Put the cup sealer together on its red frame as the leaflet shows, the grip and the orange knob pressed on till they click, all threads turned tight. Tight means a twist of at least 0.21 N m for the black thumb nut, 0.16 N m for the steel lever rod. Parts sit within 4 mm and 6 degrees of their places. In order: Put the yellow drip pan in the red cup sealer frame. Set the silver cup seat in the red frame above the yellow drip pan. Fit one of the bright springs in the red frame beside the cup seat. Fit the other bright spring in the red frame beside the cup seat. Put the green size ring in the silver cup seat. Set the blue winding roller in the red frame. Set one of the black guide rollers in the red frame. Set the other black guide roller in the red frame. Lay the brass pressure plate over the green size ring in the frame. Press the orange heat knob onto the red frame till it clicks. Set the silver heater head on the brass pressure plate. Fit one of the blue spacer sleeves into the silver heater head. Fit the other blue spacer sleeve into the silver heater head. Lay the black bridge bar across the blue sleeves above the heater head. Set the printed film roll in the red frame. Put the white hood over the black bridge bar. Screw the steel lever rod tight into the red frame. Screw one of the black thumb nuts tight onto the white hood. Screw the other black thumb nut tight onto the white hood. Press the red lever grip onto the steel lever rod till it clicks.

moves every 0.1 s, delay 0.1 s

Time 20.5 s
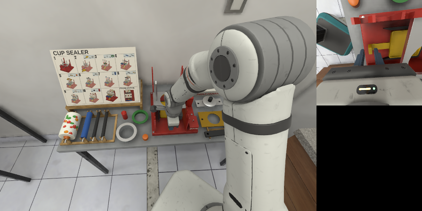C553 R518667340500600501493499600028e535529290 E536553

R473495466501506500500
R466498462502507500500
R462500470502506500500
R459501482501505500500
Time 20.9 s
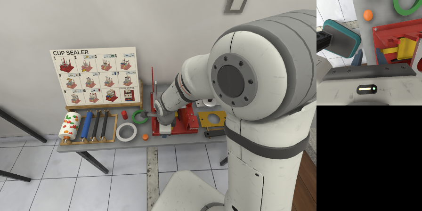C553 R508662327500600503501497600040e531525280 E536553

R453503499499505500500
R447505510498506500500
R446507518498506500500
R447508521498506501500
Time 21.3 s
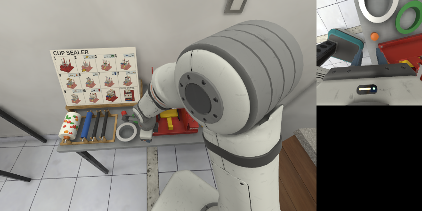C553 R488663324501600503509497600040e520528280 E536553

R448508522498505502500
R451508522498505501500
R462506517499504501500
R475504511
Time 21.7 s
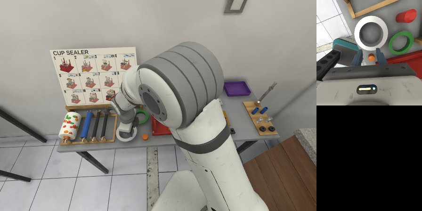C553 R467667333501600500517500599040e508538287 E536553

R489501505500501501500
hold
R500500501
R500500500
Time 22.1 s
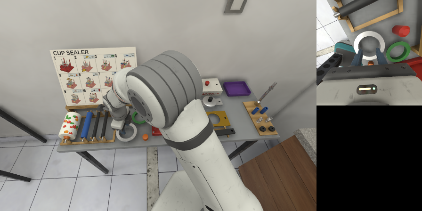C553 R460668336500600500519500598040e504542289 E536553

R500501500
R500506500
R501513500
R500521500
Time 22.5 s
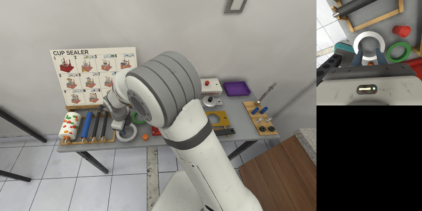C553 R460670336500600500519500598040e504542290 E536553

R500525500
R500520500
R500512500500500500530
R500505500
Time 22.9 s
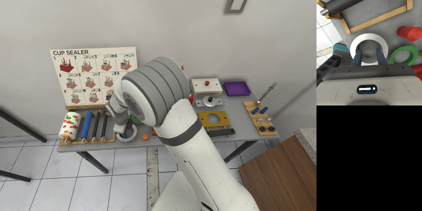C553 R460678336500600500519500598040e501547293 E536553

R500503500
hold
hold
hold
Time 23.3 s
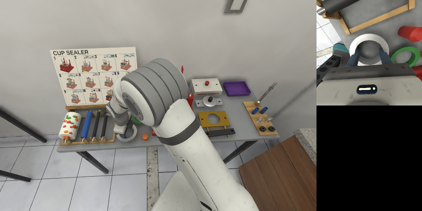C553 R460680336500600500519500598058e500548293 E536553

hold
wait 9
R500492500
R501483500
R506469501500501500500
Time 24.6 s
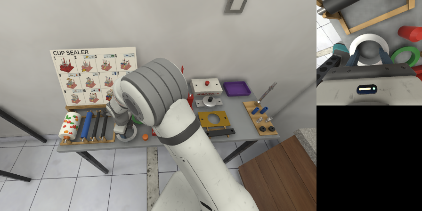C553 R460679336500600500519500598059e501548293 E536553

R513459503500503500500
R521454505500505499500
R527455506499506499500
R530456507499507499500
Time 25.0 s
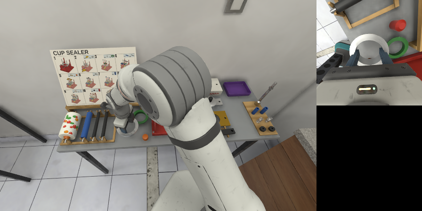C553 R465664337501600500523500597059e508538288 E536553

R531456508499507498500
R532458507499507498500
R533461508499506498500
R537471509499506498500
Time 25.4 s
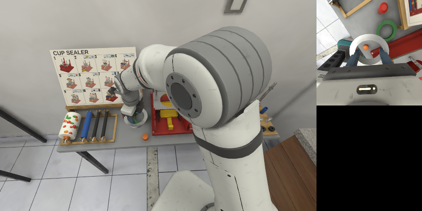C553 R478646340502600498532501595059e520529282 E536553

R540481511500505499500
R544490513500504499500
R548494515501504499500
R549498518500504498500
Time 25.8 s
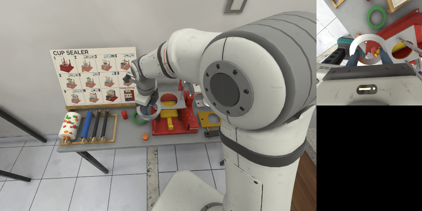C553 R494636345503600498539501592059e530524279 E536553

R545502521500503497500
R536508527500503498500
R526512533500504500500
R516516540501505502500
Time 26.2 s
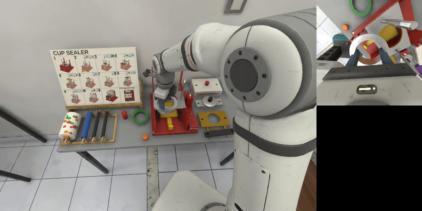C553 R512637354506600498544500590059e536525284 E536553

R508517542502506504500
R502513534503505504500
R500508522
R499503510502501501500
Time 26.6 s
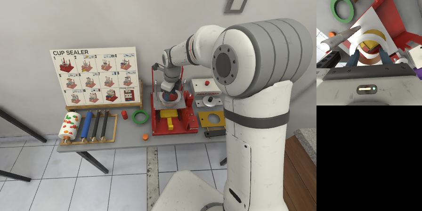C553 R517644368502600498550501587059e537533295 E536553

hold
hold
hold
hold
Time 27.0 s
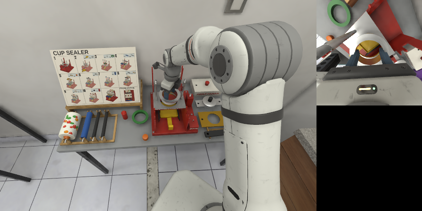C553 R516645372500600500551500586059e537534297 E536553

R499501500
R499503501
R499507501
R500510500
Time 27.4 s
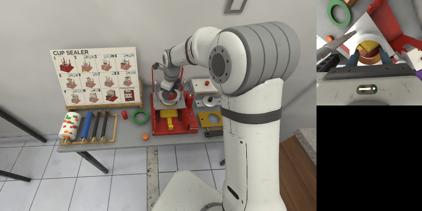C553 R516646372500600500551500586060e537534298 E536553

R500512499
R500512500
R500512500
R500512500
